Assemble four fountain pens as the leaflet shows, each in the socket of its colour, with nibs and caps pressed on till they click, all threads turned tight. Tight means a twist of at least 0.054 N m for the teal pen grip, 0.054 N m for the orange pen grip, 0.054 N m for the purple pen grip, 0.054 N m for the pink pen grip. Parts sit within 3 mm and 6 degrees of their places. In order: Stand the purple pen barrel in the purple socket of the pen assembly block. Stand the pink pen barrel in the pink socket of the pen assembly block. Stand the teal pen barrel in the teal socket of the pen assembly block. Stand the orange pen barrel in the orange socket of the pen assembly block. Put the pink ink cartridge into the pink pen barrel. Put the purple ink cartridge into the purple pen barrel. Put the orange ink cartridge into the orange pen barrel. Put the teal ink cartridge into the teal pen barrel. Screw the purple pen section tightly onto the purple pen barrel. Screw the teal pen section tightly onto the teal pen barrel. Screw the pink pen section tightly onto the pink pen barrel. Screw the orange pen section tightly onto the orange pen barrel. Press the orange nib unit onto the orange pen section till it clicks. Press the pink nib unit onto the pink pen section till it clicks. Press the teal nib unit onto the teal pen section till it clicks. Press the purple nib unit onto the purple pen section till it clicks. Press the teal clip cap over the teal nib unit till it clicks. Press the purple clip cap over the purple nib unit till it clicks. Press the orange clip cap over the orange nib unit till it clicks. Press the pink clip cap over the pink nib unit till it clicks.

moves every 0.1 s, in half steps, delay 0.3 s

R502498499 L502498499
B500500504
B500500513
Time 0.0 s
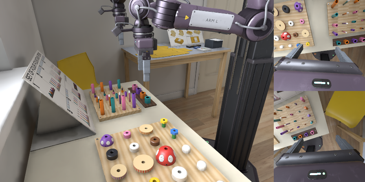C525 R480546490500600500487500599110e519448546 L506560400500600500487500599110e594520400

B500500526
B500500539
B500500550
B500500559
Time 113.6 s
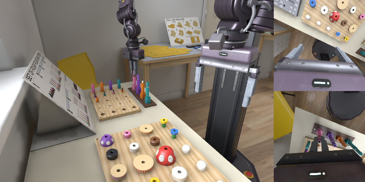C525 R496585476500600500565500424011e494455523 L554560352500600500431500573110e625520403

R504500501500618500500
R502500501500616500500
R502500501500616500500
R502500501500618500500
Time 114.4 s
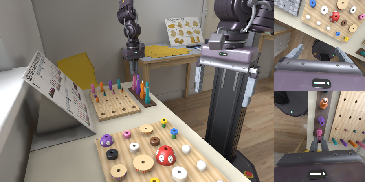C525 R496585476500600500412500453011e495456525 L554560352500600500431500573110e625520403

R502500501500616500500
R502500501500618500500
R502500501500618500500
R502500501500608500500
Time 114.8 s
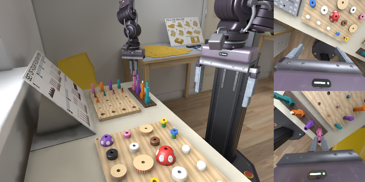C525 R496585476500600500408500539011e495457524 L554560352500600500431500573110e625520403

R502500501500568500500
hold
hold
hold
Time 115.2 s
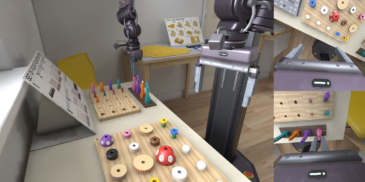C525 R496585476500600500470500595011e496457525 L554560352500600500431500573110e625520403

R502498501
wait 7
R502498501500500500510
R502498499500500500508
hold
hold
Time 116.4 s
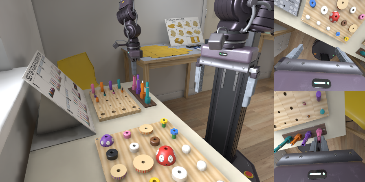C525 R496585476500600500480500598011e496457525 L554560352500600500431500573110e625520403

R502498501500490500500
R502500501500448500500
R501500502499406502500
R504500501499388502500
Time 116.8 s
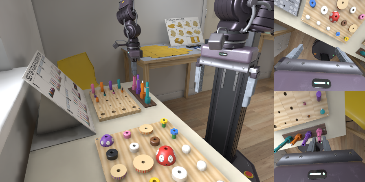C525 R496585476500600500479500598020e496457525 L554560352500600500431500573110e625520403

R504498501500386500500
R502498501500386500500
R502498501500386500500
R502498499500386500500
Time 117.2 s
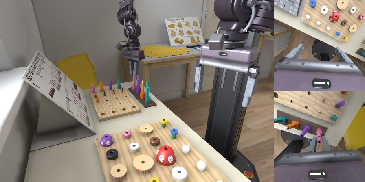C525 R496585476500600500421500561019e496457525 L554560352500600500431500573110e625520403

R502498499500386500500
R502498501500386500500
R502498501499386502500e493494494
R502500501499386502500
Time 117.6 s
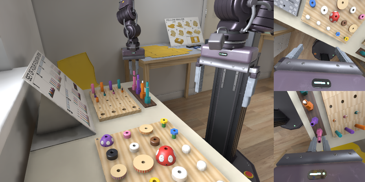C525 R496585476500600500403500477019e496457525 L554560352500600500431500573110e625520403

R502498499500386500500
R506498502500386500500
R502498499500386500500
R502498501500386500500
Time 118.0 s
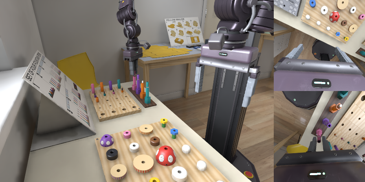C525 R496585476500600500455500411019e495456524 L554560352500600500431500573110e625520403

R502498501499386502500
R502498501499386502500
R504498499500386500500
R504500499500386500500
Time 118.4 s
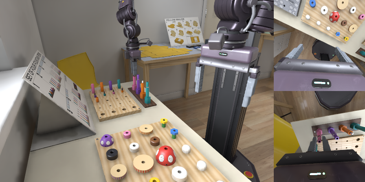C525 R496585476501600500540500408019e495456524 L554560352500600500431500573110e625520403

R502500501500386500500
R502498501500384500500
R502498501500396500481e494496492
R502498499500440500500
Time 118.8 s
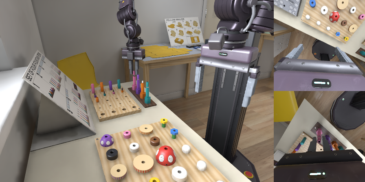C525 R496585476500600500596500473019e495456524 L554560352500600500431500573110e625520403

R502498499500480500500
hold
hold
hold
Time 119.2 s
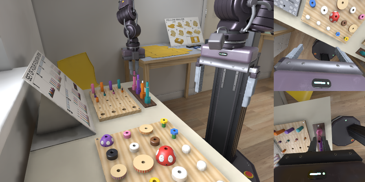C525 R496585476500600500595500532012e494456523 L554560352500600500431500573110e625519403

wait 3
R502498501500508500500
R502498501500550500500
R502498501502592501500
R504498501502610501500
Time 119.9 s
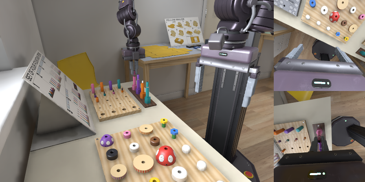C525 R496585476500600500595500532011e494456523 L554560352500600500431500573110e625520403

R504500501500614500500
R504500501500614500500
R504498501500614500500
R504498501501614498500
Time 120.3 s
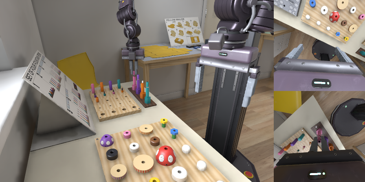C525 R496585476500600500597500475011e494456524 L554560352500600500431500573110e625520403

R504498501501614498500
R504498501500612500500
R504500501500612500500
R504500499501614498500e495502495
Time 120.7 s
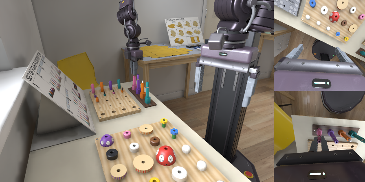C525 R496585476500600500542500409011e495456524 L554560352500600500431500573110e625520403

R502498499501614498500
R502498499501614498500
R502498499500614500500
R504500499500612500500
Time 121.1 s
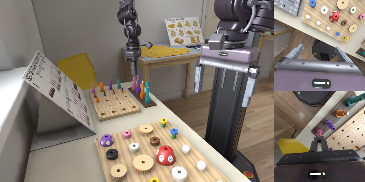C525 R496585476500600500457499410011e495457525 L554560352500600500431500573110e625520403

R504500499500612500500
R502498499500614500500
R502498499498614499500
R502498501498614499500
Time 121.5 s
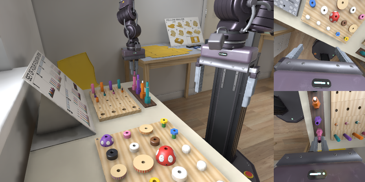C525 R496585476500600500403500474011e496457525 L554560352500600500431500573110e625520403

R502498501500614500500
R502498501500614500500e495498495
R502500501500606500510
R502498501500566500508
